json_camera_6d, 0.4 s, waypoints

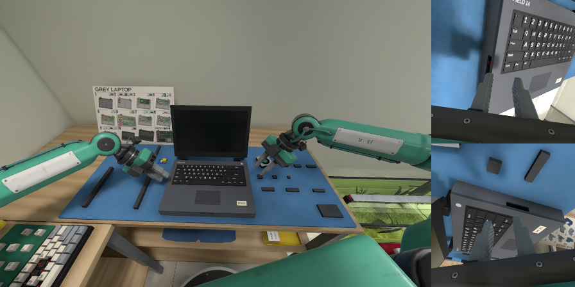R 169 94 546, -50 71 50, 43 70 -57, 28. L -200 124 542, 62 60 50, 78 -45 -43, 28. Base. Camera 1334, 0 -75 -66
{"right": {"position": [0.169, 0.094, 0.546], "rotation": [0.752, 0.068, 0.655, 0.430, 0.702, -0.567], "gripper": 0.028}, "left": {"position": [-0.200, 0.124, 0.542], "rotation": [0.029, -0.658, 0.753, 0.782, -0.455, -0.427], "gripper": 0.028}, "base": [0.000, 0.000, 0.000]}

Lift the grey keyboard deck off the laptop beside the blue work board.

{"right": {"position": [0.158, 0.104, 0.531], "rotation": [0.358, -0.372, 0.857, 0.735, 0.677, -0.013], "gripper": 0.028}, "left": {"position": [-0.200, 0.124, 0.542], "rotation": [0.029, -0.658, 0.753, 0.782, -0.454, -0.427], "gripper": 0.028}, "base": [0.000, 0.000, 0.000]}
